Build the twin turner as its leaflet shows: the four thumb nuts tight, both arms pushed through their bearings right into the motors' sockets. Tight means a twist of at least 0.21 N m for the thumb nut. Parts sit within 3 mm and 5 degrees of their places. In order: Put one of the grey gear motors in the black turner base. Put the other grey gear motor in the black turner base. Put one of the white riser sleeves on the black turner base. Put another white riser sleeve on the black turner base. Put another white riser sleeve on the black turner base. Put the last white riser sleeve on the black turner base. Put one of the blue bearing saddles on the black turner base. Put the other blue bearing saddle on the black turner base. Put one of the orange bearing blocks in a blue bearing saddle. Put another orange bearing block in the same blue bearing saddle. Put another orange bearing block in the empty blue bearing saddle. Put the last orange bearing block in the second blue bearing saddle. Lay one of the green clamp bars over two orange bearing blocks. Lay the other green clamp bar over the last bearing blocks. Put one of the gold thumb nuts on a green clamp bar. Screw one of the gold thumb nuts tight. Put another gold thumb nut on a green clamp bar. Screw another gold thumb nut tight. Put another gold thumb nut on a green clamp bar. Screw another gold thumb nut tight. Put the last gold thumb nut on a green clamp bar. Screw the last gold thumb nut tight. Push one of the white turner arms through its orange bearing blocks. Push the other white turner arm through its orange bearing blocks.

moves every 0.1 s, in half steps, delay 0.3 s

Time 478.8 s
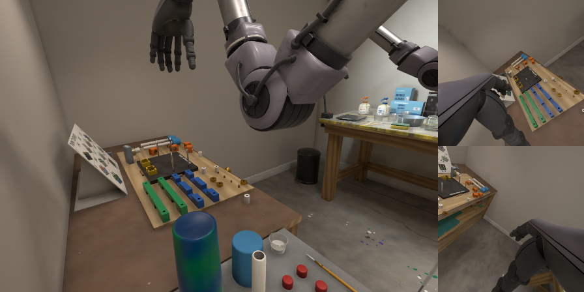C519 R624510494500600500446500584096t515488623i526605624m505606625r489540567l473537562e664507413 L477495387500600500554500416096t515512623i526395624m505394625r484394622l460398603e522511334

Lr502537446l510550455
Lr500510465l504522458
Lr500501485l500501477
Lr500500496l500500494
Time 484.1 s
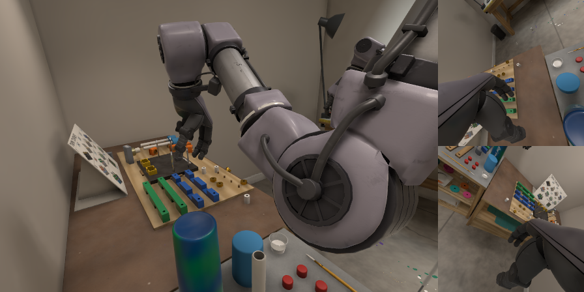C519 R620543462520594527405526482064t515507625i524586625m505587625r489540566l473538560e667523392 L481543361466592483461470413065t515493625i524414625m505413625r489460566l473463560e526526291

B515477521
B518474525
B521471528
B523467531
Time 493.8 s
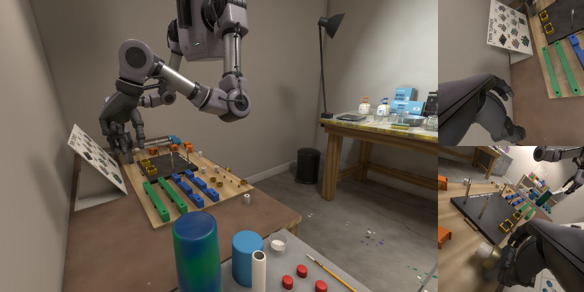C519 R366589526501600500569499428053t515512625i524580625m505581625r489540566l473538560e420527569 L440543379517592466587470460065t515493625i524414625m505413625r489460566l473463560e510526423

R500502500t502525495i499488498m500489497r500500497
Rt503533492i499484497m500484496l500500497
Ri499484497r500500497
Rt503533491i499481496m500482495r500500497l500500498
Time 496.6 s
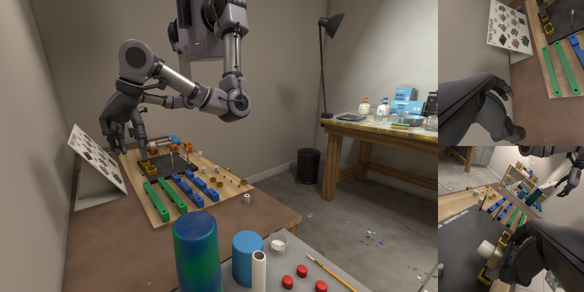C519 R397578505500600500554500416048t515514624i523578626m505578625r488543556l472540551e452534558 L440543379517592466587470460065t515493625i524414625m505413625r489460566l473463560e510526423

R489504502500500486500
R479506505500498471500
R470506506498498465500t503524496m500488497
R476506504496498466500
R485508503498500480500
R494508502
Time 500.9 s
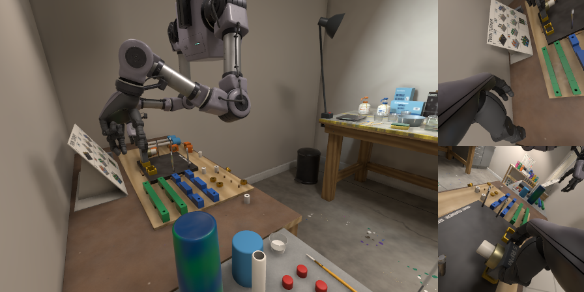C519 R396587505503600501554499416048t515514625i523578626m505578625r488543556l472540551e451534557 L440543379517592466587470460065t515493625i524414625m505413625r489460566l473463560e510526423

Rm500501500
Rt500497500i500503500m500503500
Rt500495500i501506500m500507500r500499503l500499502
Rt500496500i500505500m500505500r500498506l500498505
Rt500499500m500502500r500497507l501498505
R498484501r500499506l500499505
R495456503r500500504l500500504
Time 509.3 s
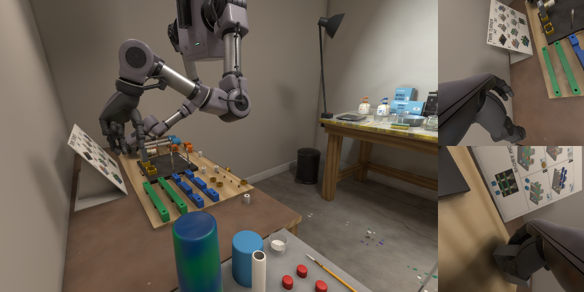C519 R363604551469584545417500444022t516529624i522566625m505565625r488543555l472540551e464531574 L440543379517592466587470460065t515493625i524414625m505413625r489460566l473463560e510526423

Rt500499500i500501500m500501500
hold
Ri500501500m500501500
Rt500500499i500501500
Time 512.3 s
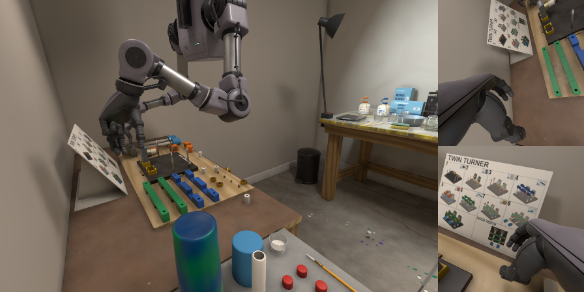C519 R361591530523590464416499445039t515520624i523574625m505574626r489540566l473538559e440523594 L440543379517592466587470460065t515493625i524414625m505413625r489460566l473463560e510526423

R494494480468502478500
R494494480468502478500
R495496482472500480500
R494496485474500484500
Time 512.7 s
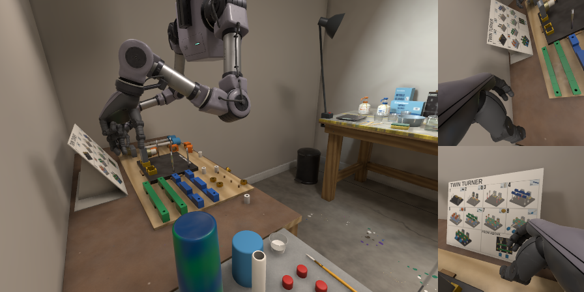C519 R359589524537573442416500446039t515520624i523574625m505574626r489540566l473538559e432521594 L440543379517592466587470460065t515493625i524414625m505413625r489460566l473463560e510526423

R497496488482502488500
R497496492487502492500
R498498494494500495500
hold
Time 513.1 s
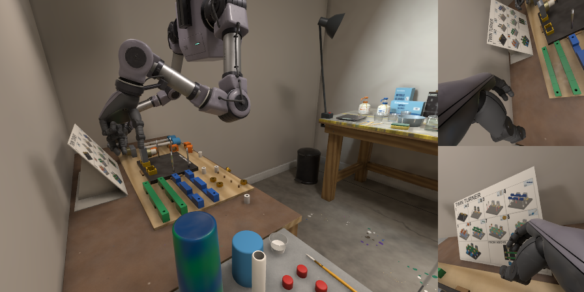C519 R359587520545554429416500447039t515520624i523574625m505574626r489540566l473538559e424521589 L440543379517592466587470460065t515493625i524414625m505413625r489460566l473463560e510526423

hold
hold
hold
hold
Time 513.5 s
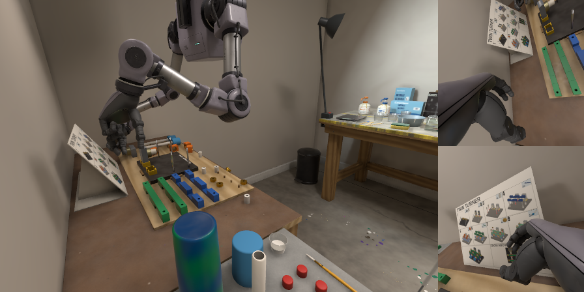C519 R358586519546550427415500447039t515520624i523574625m505574626r489540566l473538559e422522587 L440543379517592466587470460065t515493625i524414625m505413625r489460566l473463560e510526423

R501502502
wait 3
B499498500
B496491500
B491479500
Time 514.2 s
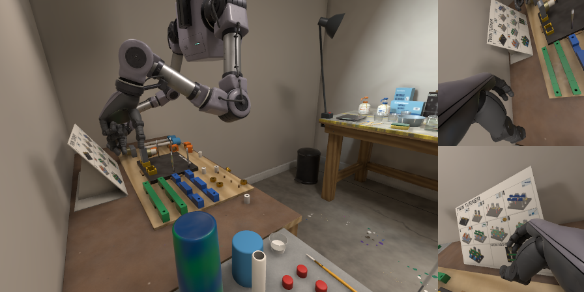C519 R359587519546550427415500447039t515520624i523574625m505574626r489540566l473538559e423522587 L440543379517592466587470460065t515493625i524414625m505413625r489460566l473463560e510526423

B486466501
B482455501
B479448501
B477443500
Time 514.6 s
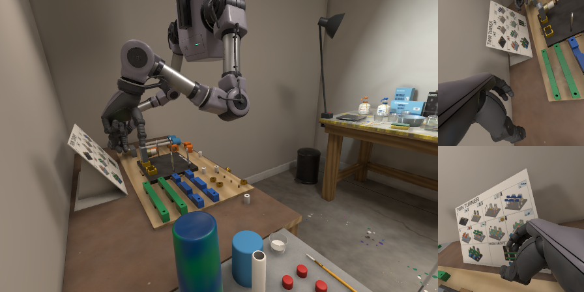C519 R358587525546550427415500447039t515520624i523574625m505574626r489540566l473538559e422522592 L439543384517592466587470460065t515493625i524414625m505413625r489460566l473463560e509526427

B476441501
B477443501
B479450501
B482458500
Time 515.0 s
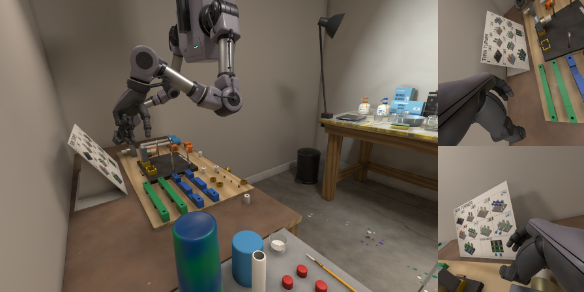C519 R353587549546550427416500447039t515520624i523574625m505574626r489540566l473538559e418522614 L435543408517592466587470460065t515493625i524414625m505413625r489460566l473463560e505526450

B487469500
B493481500
hold
hold
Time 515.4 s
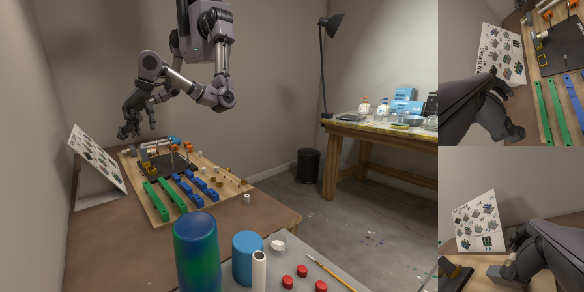C519 R349587570547550427416500446039t515520624i523574625m505574626r489540566l473538559e413522637 L431543430517592466587470461065t515493625i524414625m505413625r489460566l473463560e501526473

hold
hold
hold
hold
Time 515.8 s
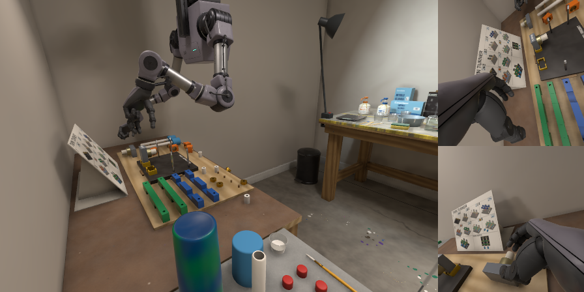C519 R349587573547550427416500446039t515520624i523574625m505574626r489540566l473538559e412522642 L431543433517592466587470461065t515493625i524414625m505413625r489460566l473463560e500526478

R501520497
R501538494
R502538492
R502526496
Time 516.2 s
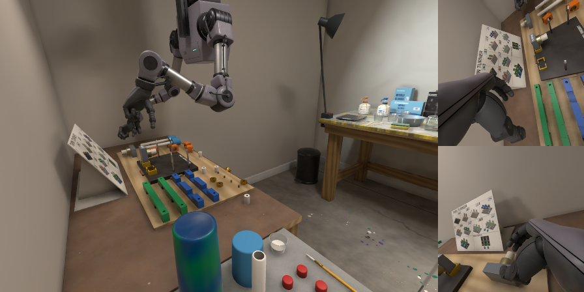C519 R349587573547550427416500446039t515520624i523574625m505574626r489540566l473538559e412522641 L431543433517592466587470461065t515493625i524414625m505413625r489460566l473463560e500526478

R502514499
hold
hold
hold
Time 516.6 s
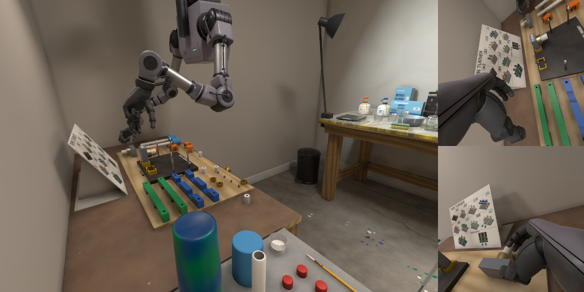C519 R349594572547550427416500446039t515520624i523574625m505574626r489540566l473538559e410523636 L431543433517592466587470461065t515493625i524414625m505413625r489460566l473463560e500526478

hold
hold
hold
R499498498
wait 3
R508516490500502500500
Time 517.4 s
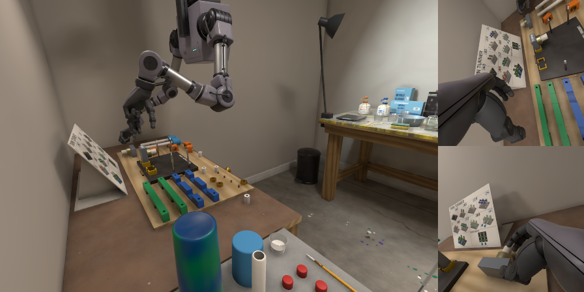C519 R349594572547550427416500446039t515520624i523574625m505574626r489540566l473538559e410523635 L431543433517592466587470461065t515493625i524414625m505413625r489460566l473463560e500526478

R514532481501506502500t500501500i500498500m500497499
R517538479t500505500i500495500m500494499
R513534484t500508500i499492500m500491500
R508526487t500510500i499490500
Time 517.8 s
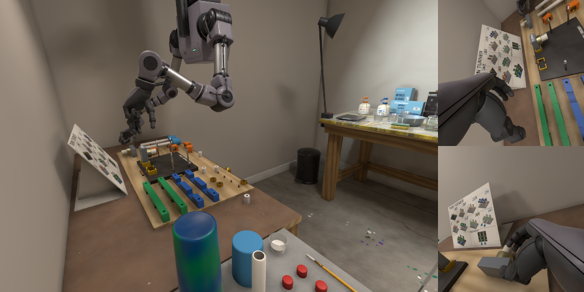C519 R350596570546550427415500447039t515520624i523574625m505573626r489540566l473538559e410524634 L431543433517592466587470461065t515493625i524414625m505413625r489460566l473463560e500526478

R506520488t500505500i500495500m500496500
Rt499500500i500499500m500499500
Rt501512496i500495498m500494497r500500499l500500499
R506506498t502525492i499489496m500489495r500500497l500500497
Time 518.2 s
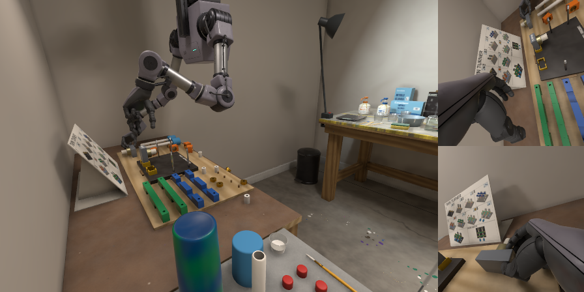C519 R352602567544550426414500449025t515526625i522565626m505566626r489540566l473538559e410525629 L431543433517592466587470461065t515493625i524414625m505413625r489460566l473463560e500526478

Rt503532487i499484494m500485493
Rt503531488r500500497l500500498
Ri499484495m500485494r500500497l500500498
R504502499l500500498
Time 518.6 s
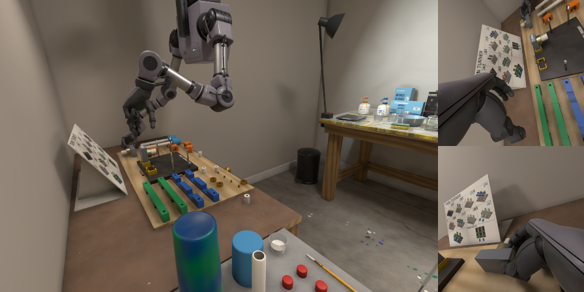C519 R352603567544551426414499449023t516527624i522566625m505565625r489540565l473538558e409525628 L430543433517592466587470461065t515493625i524414625m505413625r489460566l473463560e500526478

R504482499501498502500t502530488r500500497l500500498
R503460498505496507500
R502456499509490516500r500501497l500501498
R499462498513486525500
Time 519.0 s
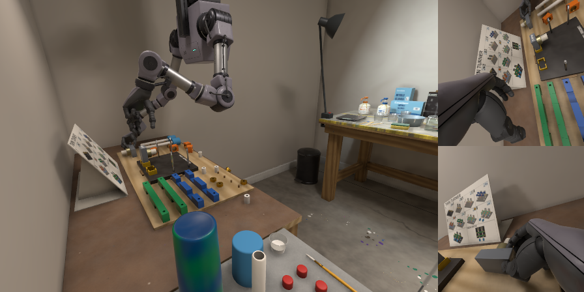C519 R352603567544551426414499449022t516528624i522565625m505564625r489540561l473538555e409525628 L431543433517592466587470461065t515493625i524414625m505413625r489460566l473463560e500526478

R501472497515484529500t504529489m500485494r500501498l500501498
R502476496515482529500
R502478496515482529500t504528490i499485495m500486494r500501499l500501499
R499478496516482530500
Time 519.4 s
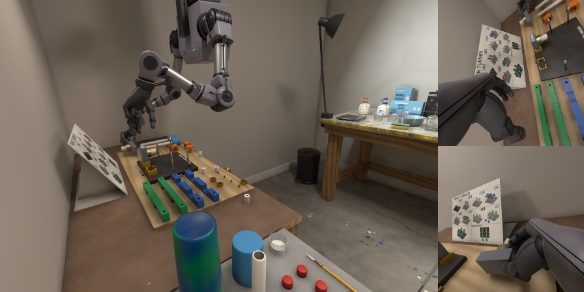C519 R352595567542562434419492442022t514528624i522565625m505565625r488541557l473539553e416526635 L431543433517593466587470461065t515493625i524414625m505413625r489460566l473463560e500526478

R502480496516482530500
R502480496515482529500
R502482496515484529500
R504482495515484529500
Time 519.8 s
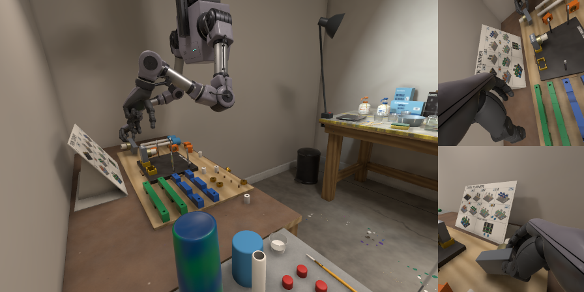C519 R353591566534578447430484430022t515528624i522565625m505565625r488542556l472540551e420526637 L431543433517592466587470461065t515493625i524414625m505413625r489460566l473463560e500526478

R504482495515482529500
R505484497516482530500
R505486497515482529500
R507486495515482529500
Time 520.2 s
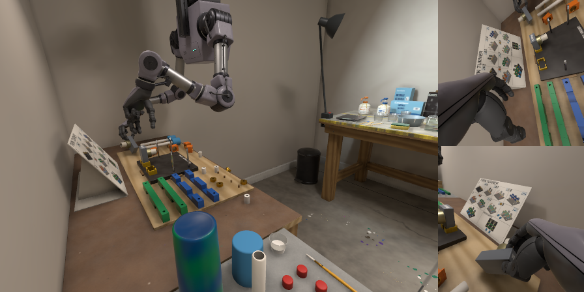C519 R353588566522589460443479420022t515528624i522565625m505565625r488542556l472540551e424527638 L431543433517592466587470461065t515493625i524414625m505413625r489460566l473463560e500526478

R504484495516482530500
R505482494516482530500t504527490r500501499l500501499
R508480490515484529500
R511476488515484529500
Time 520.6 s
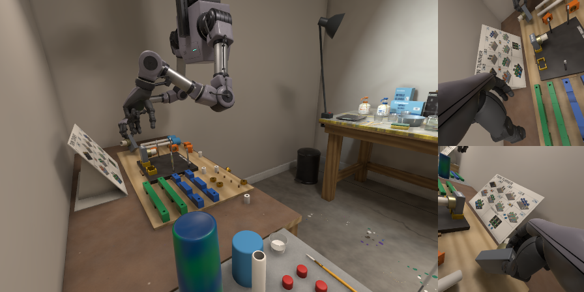C519 R353585566506596473459478411022t515528624i522565625m505565625r488542556l472540551e428528637 L431543433517592466587470461065t515493625i524414625m505413625r489460566l473463560e500526478

R514484485515482529500
R515494483516482530500
R513506484516482530500
R511512488516482530500
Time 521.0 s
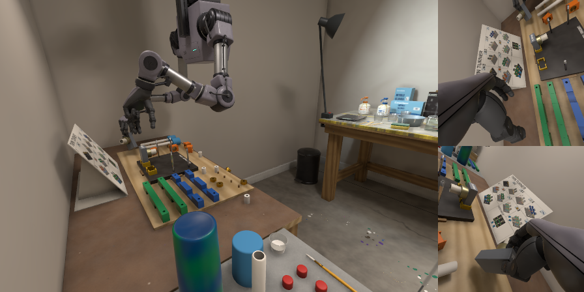C519 R354581564488598484475481405022t516528624i522565625m505564625r488543555l472541550e434530633 L431543433517592466587470461065t515493625i524414625m505413625r489460566l473463560e500526478

R509516492518482529500
R507518493516484528500
R505518494513486525500
R505518497510488522500
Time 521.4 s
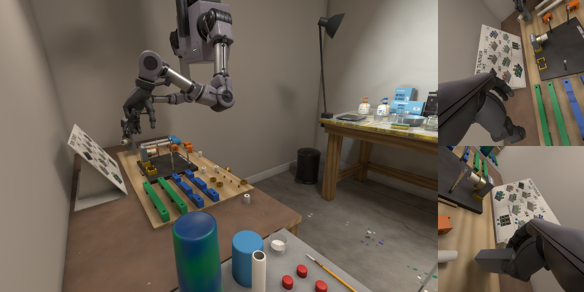C519 R356582562468594493492489401022t516528624i522565625m505564625r488543555l472541550e442532625 L431543433517592466587470461065t515493625i524414625m505413625r489460566l473463560e500526478

R504514499509492516500
R502508499507494510500
R500504500
hold
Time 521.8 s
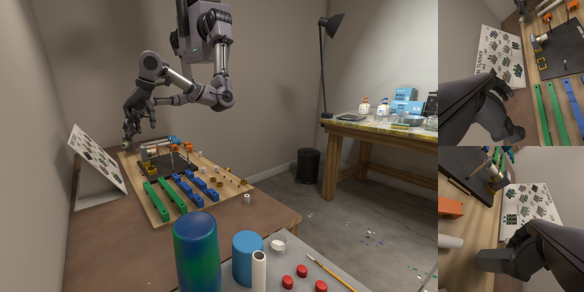C519 R357586561453588497502498400022t516528624i522565625m505564625r488543555l472541550e448533619 L431543433517592466587470461065t515493625i524414625m505413625r489460566l473463560e500526478

hold
hold
hold
hold
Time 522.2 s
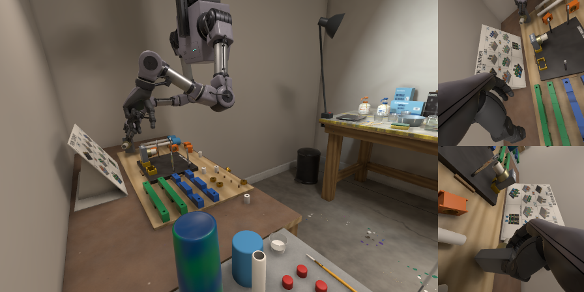C519 R357587561450587498504500400022t516528624i522565625m505564625r488543555l472541550e449533618 L431543433517592466587470461065t515493625i524414625m505413625r489460566l473463560e500526478

R500498500498500501500
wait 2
R503506501499496503500
R503512501498492504500
R504514502498492504500t502527490m500487495
R501512502498494501500
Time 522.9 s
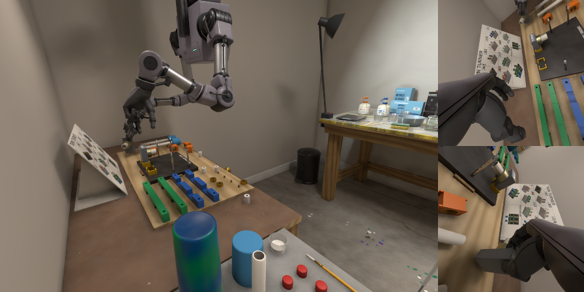C519 R357587561450587498504500400022t516528624i522565625m505564625r488543555l472541550e450533618 L431543433517592466587470461065t515493625i524414625m505413625r489460566l473463560e500526478

R501512502500496500500
R500510500t502521493i499489497m500490496
Rt501507498i500496499m500496498
Rt500499500i500501500m500500499
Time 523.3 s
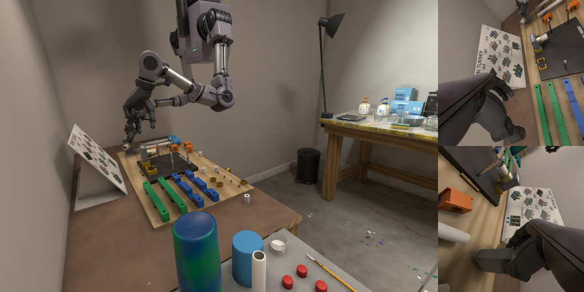C519 R357590561448585494509499400022t515528624i522565625m505565625r488543555l472541550e449533620 L431543433517592466587470461065t515493625i524414625m505413625r489460566l473463560e500526478

Rm500501500
Ri500501500m500501500
Rt501500500i500501500m500501500
Rt500498500i500503500m500503500
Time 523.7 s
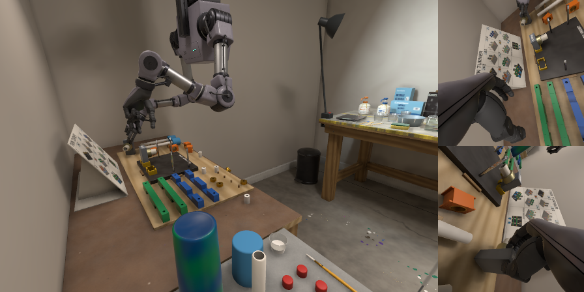C519 R357591561448585494510499401023t515527624i522565625m505565625r488543555l472541550e449533620 L431543433517592466587470461065t515493625i524414625m505413625r489460566l473463560e500526478

Rt500495500i501507500m500506500r500499503l500499502
Ri501507500m500505500r500497506l501498505
R500498500t500499500i500504500m500501500r500497506l501498506
R503480505t500498500i500503500m500503500r500498506l500498505
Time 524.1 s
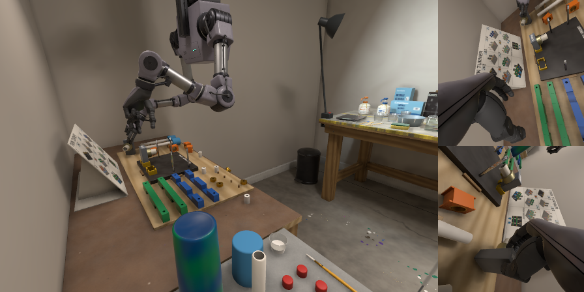C519 R357591561448585494510499401028t516525624i522568625m505567625r488543555l472541550e449533620 L431543433517592466587470461065t515493625i524414625m505413625r489460566l473463560e500526478

R506454513t500495500i500505500m500506500r500500505l500499504
R496450527498510497500t500491500i501508500m500509500
R481460542493524493500t500489500i501510500m500510500r500500502
R468476556492534491500t500490500i501509500m500510500l500500501
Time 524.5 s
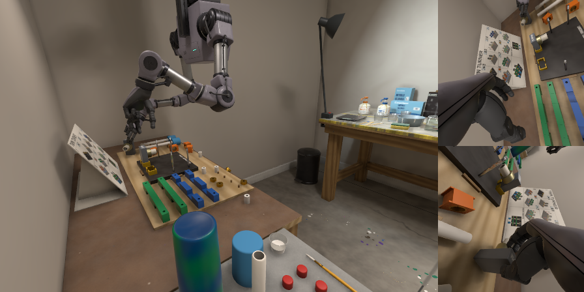C519 R357589561448585494510499401037t515521624i523574625m505572625r489540562l473538557e449533621 L431543433517592466587470461065t515493625i524414625m505413625r489460566l473463560e500526478

R462486565490536490500i500505500
R459488567490534490500m500503500
R458488570493534490500
R457488568493536490500
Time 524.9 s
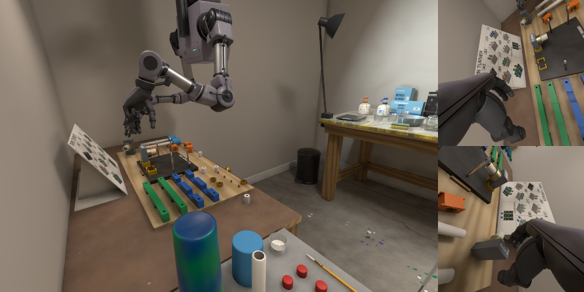C519 R354581570451587498495495400059t515510624i524585625m505584625r489540566l473537559e448531630 L431543433517593466587470461065t515493625i524414625m505413625r489460566l473463560e500526478

R459490567492536491500
R463490559492532491500
R467492551494526492500
R476494539497520495500
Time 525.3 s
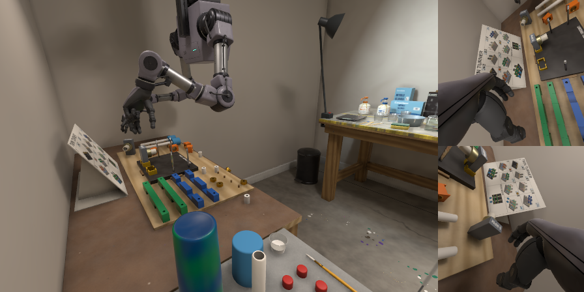C519 R347579582458591503473491404065t515507624i524587625m505587625r489540566l473537559e442526644 L431543433517593466587470461065t515493625i524414625m505413625r489460566l473463560e500526478

R485496527498514497500
R492498513
R496498505500502500500
R500500500
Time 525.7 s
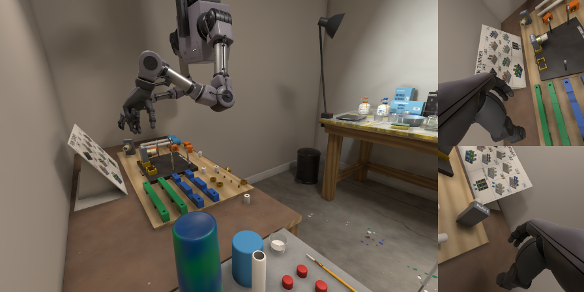C519 R340577595465593506453488413065t515507624i524587625m505587625r489540566l473537559e436521653 L431543433517593466587470461065t515493625i524414625m505413625r489460566l473463560e500526478

hold
hold
hold
B500502500
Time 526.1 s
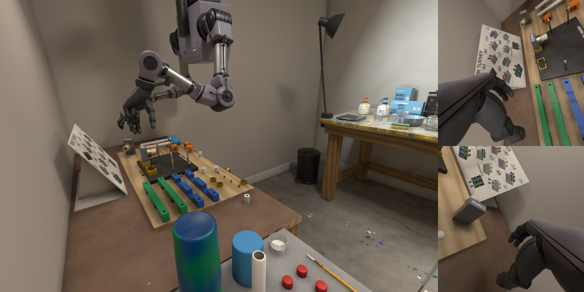C519 R338577597466594507448488415065t515507624i524587625m505587625r489540566l473537559e435520654 L431543433517592466587470461065t515493625i524414625m505413625r489460566l473463560e500526478

B501507500
B502516500
B503526500
B503536499
B504545499
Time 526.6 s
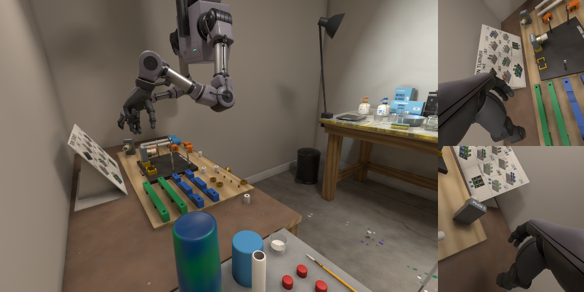C519 R339577597466594507448488415065t515507624i524587625m505587625r489540566l473537559e436520653 L431543432517593466587470461065t515493625i524414625m505413625r489460566l473463560e501526477

B505552499
B506559499
B507564499
B507567499
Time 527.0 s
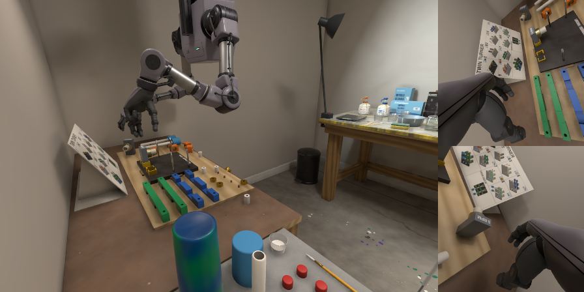C519 R345577584466594507448488415065t515507624i524587625m505587625r489540566l473537559e442520641 L437543420517592466587470460065t515493625i524414625m505413625r489460566l473463560e507526464

B507570499
B507570499
B507570499
B507568500
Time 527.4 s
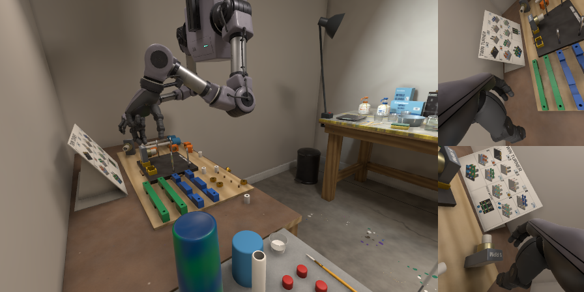C519 R357577561466594507448488415065t515507624i524587625m505587625r489540566l473537559e454520617 L448543396517592466587470460065t515493625i524414625m505413625r489460566l473463560e518526441

B506563500
B506558499
B505552499
B504544499
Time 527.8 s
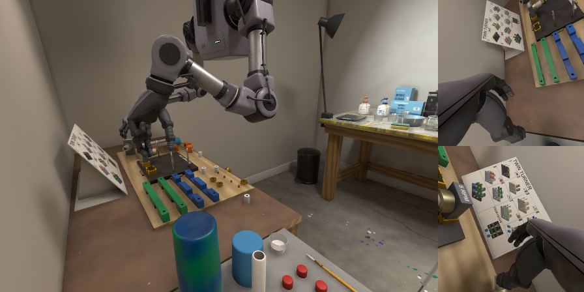C519 R370577534466594507448488416065t515507624i524587625m505587625r489540566l473537559e468520591 L462543369517592466586470460065t515493625i524414625m505413625r489460566l473463560e532526414

B504537500
B503526500
B502517500
hold
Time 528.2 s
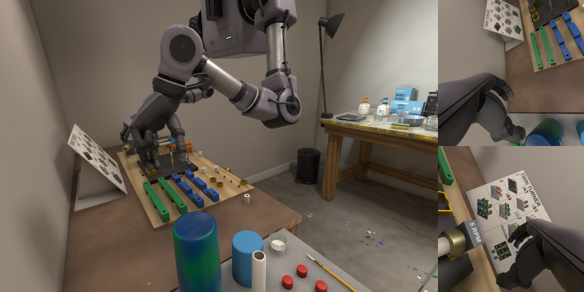C519 R381577515466594508448488416065t515507624i524587625m505587625r489540566l473537559e478520570 L471543349517592466586470460065t515493625i524414625m505413625r489460566l473463560e541526394

hold
hold
hold
hold
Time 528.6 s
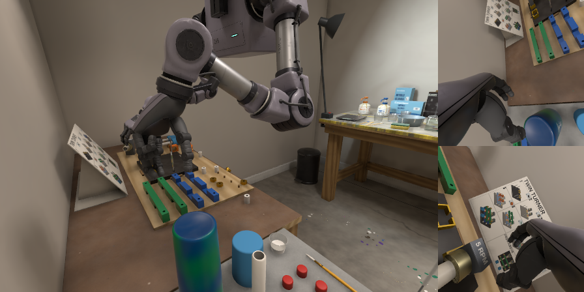C519 R384577507466594508448488416065t515507624i524587625m505587625r489540566l473537559e481520563 L475543342517592466586470460065t515493625i524414625m505413625r489460566l473463560e545526386

hold
R488500518498510497500
R476502539495520493500
R465504555493528493500
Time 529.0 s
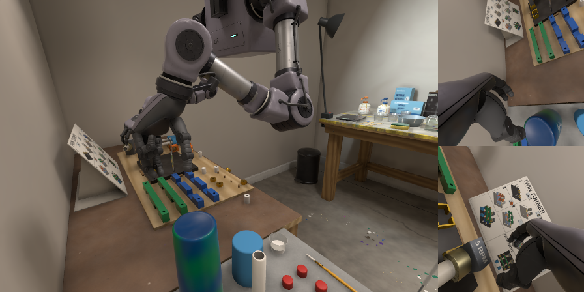C519 R384577508466594508448488416065t515507624i524587625m505587625r489540566l473537559e481520563 L475543342517592466586470460065t515493625i524414625m505413625r489460566l473463560e545526387

R461504563492532491500
R460504566493534490500
R458504565493534490500
R459504564492534491500
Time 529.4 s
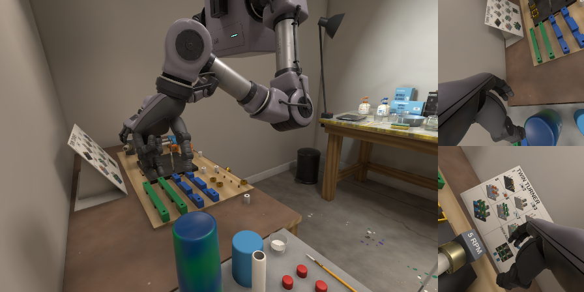C519 R380577515471595508437487423065t515507624i524587625m505587625r489540566l473537559e478517567 L475543342516592466586470460065t515493625i524414625m505413625r489460566l473463560e545526387

R458504565492534491500
R458504565493532490500
R459504564493532490500
R460504566493534490500
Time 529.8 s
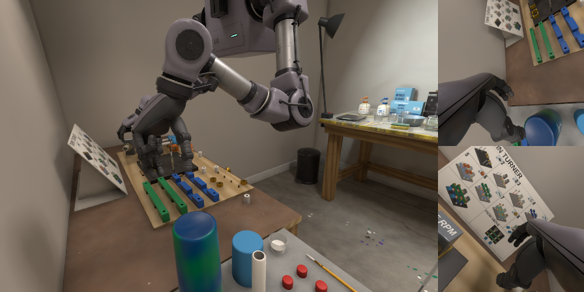C519 R371578529480598508419489442065t515507624i524587625m505587625r489540566l473537559e471512572 L475543342516592466586470460065t515493625i524414625m505413625r489460566l473463560e545526387

R460504566492536491500
R459504564492534491500
R463504562493532490500
R465504555494528492500
